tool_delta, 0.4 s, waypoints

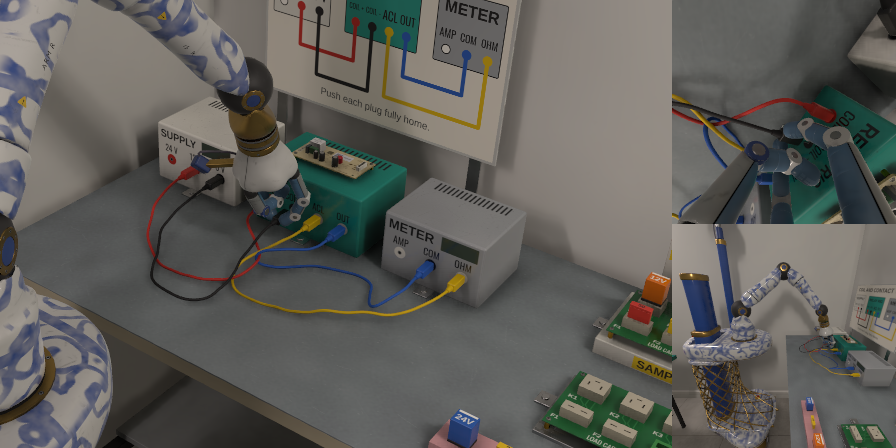R -40 816 1332, 18 95 26, 53 -32 78, 18, tips 0 27 106, 12 1 142, -12 2 142. Base. Camera 863, 3 53 85, 100 -6 0

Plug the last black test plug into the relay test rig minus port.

R500514505501500499485t500500500i481498490m518498490 B500500500
